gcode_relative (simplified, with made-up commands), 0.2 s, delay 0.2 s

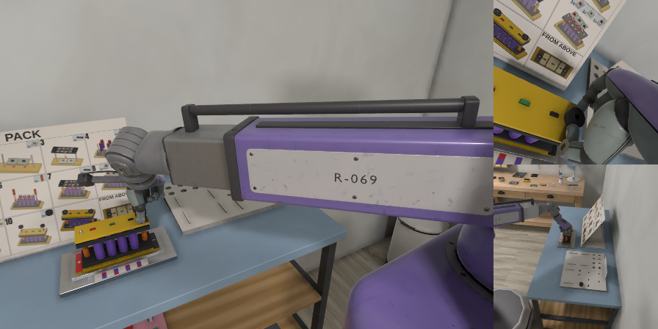R 601 332 922, -1 1 -100, 96 -27 -1, 3, tips 18 30 104, 18 64 105, 7 31 72, -8 28 65, -17 30 57. Base. Camera -9 409 1317, 79 -45 -42, -50 -87 0

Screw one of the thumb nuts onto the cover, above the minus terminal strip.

G91 G1 X-0.3 Y0.9 Z-0.1 A0.0 B0.0 C-23.5 S0.0
M100 (middle) 0.0 0.9 -0.5
M100 (ring) -0.8 0.7 -1.7
